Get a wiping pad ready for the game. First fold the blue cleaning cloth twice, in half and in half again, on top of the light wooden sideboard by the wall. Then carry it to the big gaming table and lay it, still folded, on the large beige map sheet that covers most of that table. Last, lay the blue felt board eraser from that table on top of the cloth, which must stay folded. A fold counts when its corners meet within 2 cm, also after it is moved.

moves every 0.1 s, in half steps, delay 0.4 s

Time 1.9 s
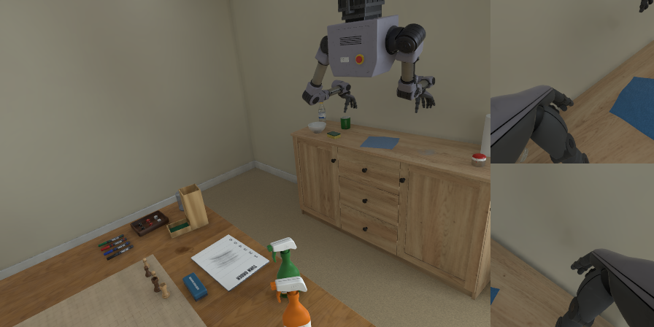C523 R767660758500600500581500558096t515488623i526605624m505606625r484606622l460602603e704604674 L670659819500600500419500441096t515512623i526395624m505394625r484394622l460398603e589609751

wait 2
Lr501511501l500502501
Lr504542494l505524507
Lr505563467l511553495
Lr504552447l512561467
Lr501524457l507539453
Lr500504478l502511465
Lr500501493l499499485
Lr500500495l500499494
Lr500499496
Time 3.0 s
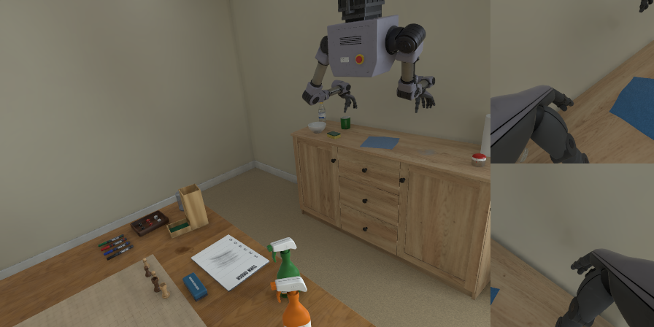C523 R767660758500600500581500558096t515488623i526605624m505606625r484606622l460602603e704604674 L670659819500600500419500441096t515512623i526395624m505394625r489457592l471451598e588609751

Rr501490501l500498501
Rr504458494l505476507
Rr505437467l511447495
Rr504448447l512439467
Rr501476456l507461453
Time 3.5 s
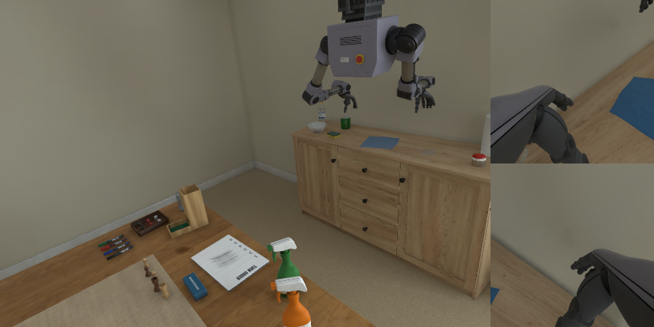C523 R767660758500600500581500558096t515488623i526605624m505606625r484606622l460602603e704604674 L670659819500600500419500441096t515512623i526395624m505394625r489460567l473462560e589609751

Rr500496478l502489465
Rr500499493l499502485
Rr500500495l500501494
B496500505
Rr500501498 B485502519
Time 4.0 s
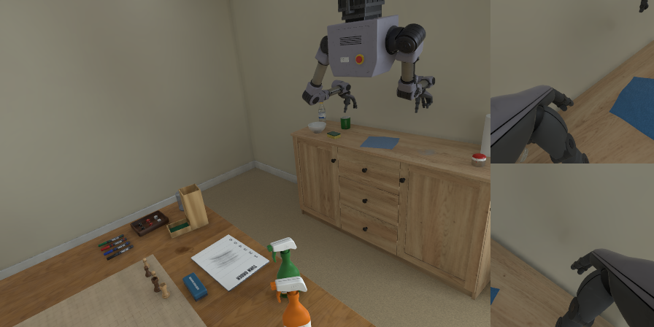C523 R767660758500600500581500558096t515488623i526605624m505606625r489540575l473537577e704604674 L670659819500600500419500441096t515512623i526395624m505394625r489460566l473462560e589609751

B470503537
B458503551
B450503561
B447503565
B447503564
